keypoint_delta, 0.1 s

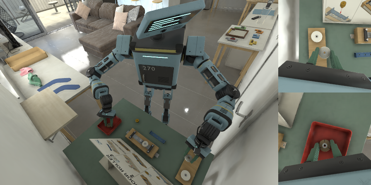R -307 854 503, -7 90 -42, -98 0 18, 36. L 206 787 236, -36 89 -27, -60 0 80, 36. Base. Camera 877, -6 72 69, 100 9 0

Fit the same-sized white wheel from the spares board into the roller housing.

R500504500515500497486500503 L461496514515499486467499541 B500500500
